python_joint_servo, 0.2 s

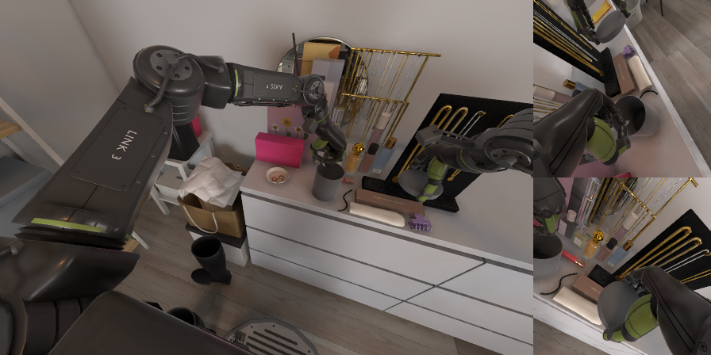R joints 90 54 -78 112 -117 81 -123, 518 -215 174, 0 0 -100, 100 1 0, 82, tips 16 -1 125, 21 96 126, 4 97 125, -12 91 122, -27 91 109. L joints 109 12 -122 63 -38 52 130, 573 9 126, 2 12 -99, -16 98 12, 0, tips 17 -37 106, 19 -52 107, 7 -44 68, -10 -41 61, -21 -40 55. Torso joints 329. Camera 99 25 519, 66 23 -72, 33 -94 0
right.servo_j([1.571, 0.937, -1.356, 1.949, -2.036, 1.416, -2.141])
right.gripper.move(0.082)
right.move_thumb(0.016, -0.001, 0.125)
right.move_index(0.021, 0.096, 0.126)
right.move_middle(0.004, 0.097, 0.125)
right.move_ring(-0.012, 0.091, 0.122)
right.move_little(-0.027, 0.091, 0.109)
left.servo_j([1.904, 0.210, -2.137, 1.104, -0.659, 0.899, 2.273])
left.gripper.move(0.000)
left.move_thumb(0.017, -0.037, 0.106)
left.move_index(0.019, -0.052, 0.107)
left.move_middle(0.007, -0.044, 0.068)
left.move_ring(-0.010, -0.041, 0.061)
left.move_little(-0.021, -0.040, 0.055)
torso.move(0.329)

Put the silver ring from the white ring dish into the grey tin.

right.servo_j([1.571, 0.936, -1.356, 1.949, -2.036, 1.416, -2.140])
right.gripper.move(0.067)
right.move_thumb(0.016, 0.043, 0.120)
right.move_index(0.020, 0.069, 0.125)
right.move_middle(0.004, 0.081, 0.125)
right.move_ring(-0.011, 0.086, 0.122)
right.move_little(-0.027, 0.093, 0.108)
left.servo_j([1.845, 0.154, -2.123, 1.051, -0.708, 0.907, 2.326])
left.gripper.move(0.001)
left.move_thumb(0.018, -0.039, 0.106)
left.move_index(0.019, -0.051, 0.107)
left.move_middle(0.006, -0.044, 0.068)
